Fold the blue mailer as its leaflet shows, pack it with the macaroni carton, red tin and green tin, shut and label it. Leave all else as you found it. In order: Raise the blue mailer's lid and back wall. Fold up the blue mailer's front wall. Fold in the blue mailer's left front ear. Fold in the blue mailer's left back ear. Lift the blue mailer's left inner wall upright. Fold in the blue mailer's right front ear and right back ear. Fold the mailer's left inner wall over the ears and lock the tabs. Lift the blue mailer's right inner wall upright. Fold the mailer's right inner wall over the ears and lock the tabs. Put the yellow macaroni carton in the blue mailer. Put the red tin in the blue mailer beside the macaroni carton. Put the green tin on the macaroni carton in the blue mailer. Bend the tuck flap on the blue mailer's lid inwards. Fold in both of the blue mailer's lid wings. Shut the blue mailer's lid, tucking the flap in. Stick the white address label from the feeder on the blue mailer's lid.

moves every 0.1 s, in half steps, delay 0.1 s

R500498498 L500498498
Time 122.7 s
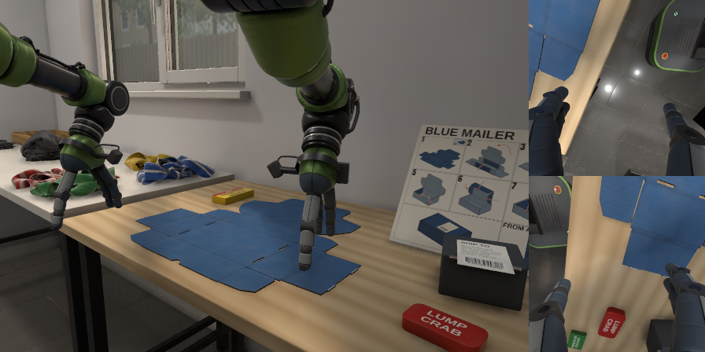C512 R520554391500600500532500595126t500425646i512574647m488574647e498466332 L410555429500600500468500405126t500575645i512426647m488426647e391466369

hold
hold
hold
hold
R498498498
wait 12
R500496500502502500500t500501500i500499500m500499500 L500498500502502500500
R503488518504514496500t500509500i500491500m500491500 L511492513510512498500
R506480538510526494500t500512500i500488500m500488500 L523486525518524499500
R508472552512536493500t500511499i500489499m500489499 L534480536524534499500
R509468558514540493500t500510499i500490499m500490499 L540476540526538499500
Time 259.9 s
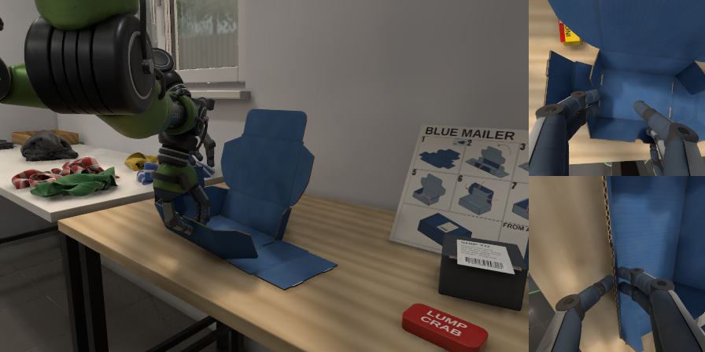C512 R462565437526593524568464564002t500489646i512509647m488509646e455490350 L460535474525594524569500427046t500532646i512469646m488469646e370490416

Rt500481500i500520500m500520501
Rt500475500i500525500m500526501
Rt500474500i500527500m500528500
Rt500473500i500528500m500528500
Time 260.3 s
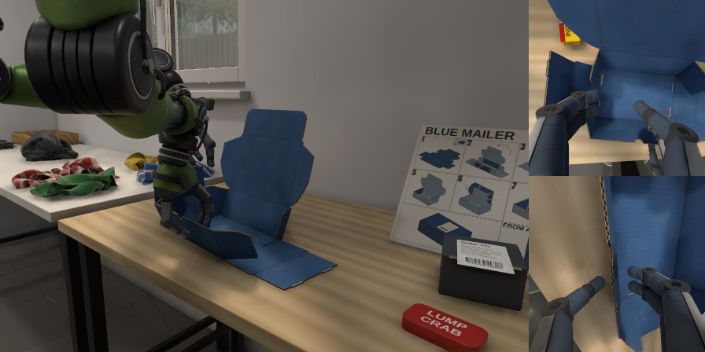C512 R462565437526593524568464564039t500471645i512527647m488527647e455490350 L460535474525594524569500427046t500532646i512469646m488469646e370490416

Rt500473500i500528500m500528500
Rt500473500i500526500m500523500
Rt500476497i500524497m500528495
Rt500474490i500527490m500528489
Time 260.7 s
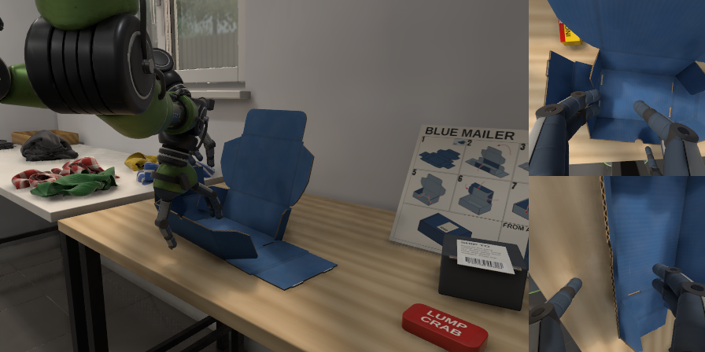C512 R462565437526593524568464564099t500441646i512557647m488557648e455490350 L460535474525594524569500427046t500532646i512469646m488469646e370490416

Rt500473485i500528485m500530485
Rt500475484i500526484m500524485
hold
hold
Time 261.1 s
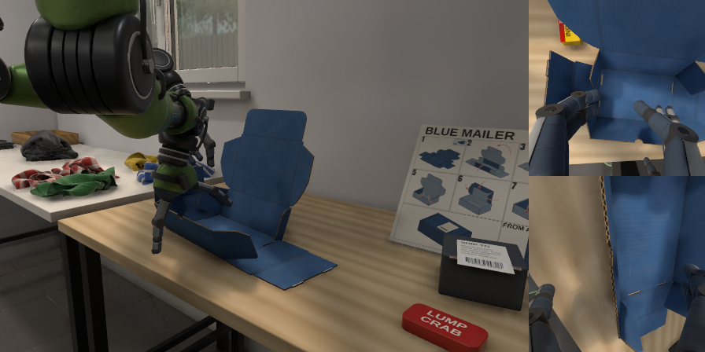C512 R462565437526593524568464564126t500404633i512594634m488595634e455490350 L460535474525594524569500427046t500532646i512469646m488469646e370490416

Rm500503498
hold
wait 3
R498494498
R490468492
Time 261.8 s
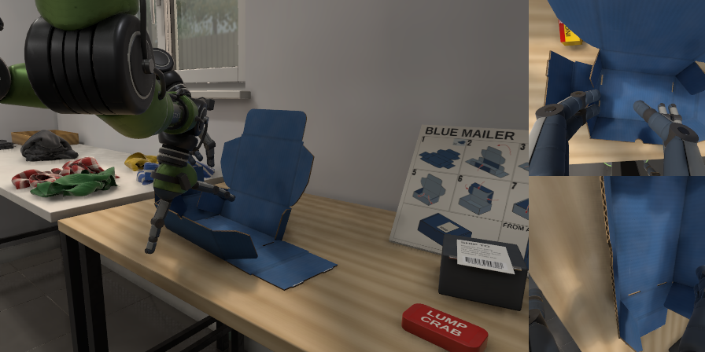C512 R462565437526593524568464564126t500397627i512601630m488603629e455490350 L460535474525594524569500427046t500532646i512469646m488469646e370490416

R487442483500502502500
R499426472506506506500
R522432461512510511500
R556450452521516517500
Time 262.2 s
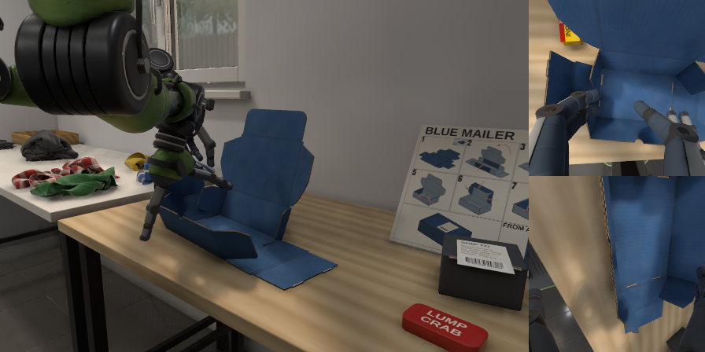C512 R461556434525594525570465562126t500397627i512601630m488603629e455490347 L460535474525594523569500427046t500532646i512469646m488469646e370490416

R580468450525520523500 L502504492
R596480448529524525500 L513526473502500504500
R602484449531524527500 L528552451502498510500
R602486449531524525500 L537576440503498514500
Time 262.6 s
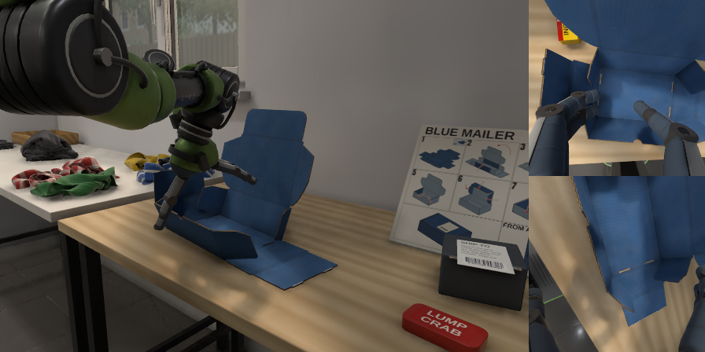C512 R474551427516592536581467549126t500397627i512601629m488603629e452489335 L461537472524594524569501427046t500532646i512469646m488469646e370490416

R602484449531524525500 L539592442503498512500
R601486446531524525500 L532606459502498508500
R596486450529524523500 L523618479
R570490463521518517500 L518624493
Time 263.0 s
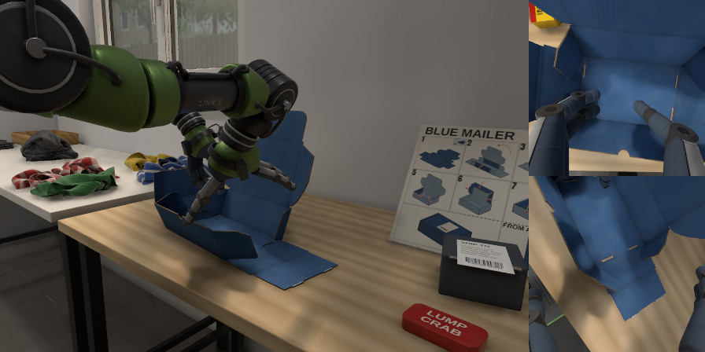C512 R491548419507586550591474532126t500397627i512601629m488603629e445488332 L468553464516595525570507429046t500532646i512469646m488469646e371490419

L516622501
L510596500
L504564500
L498540498
